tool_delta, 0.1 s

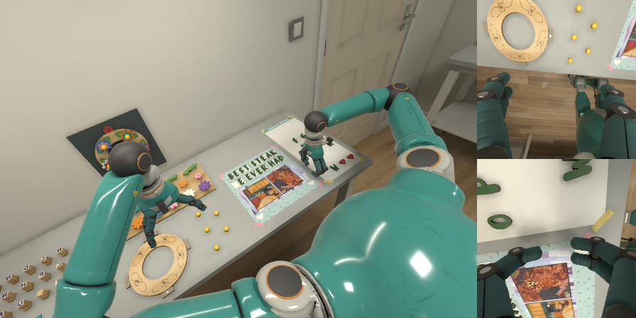R 183 690 603, 0 100 0, 42 0 -91, 37, tips 0 -28 130, 12 26 131, -12 26 131. L -244 482 288, 1 100 0, 83 -1 56, 126, tips 0 75 145, 12 -74 147, -12 -74 147. Base. Camera 717, -12 69 71, 99 17 0

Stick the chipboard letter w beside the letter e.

R545517501499500499501t500500500i500499500m500500500 L500500500500500500500
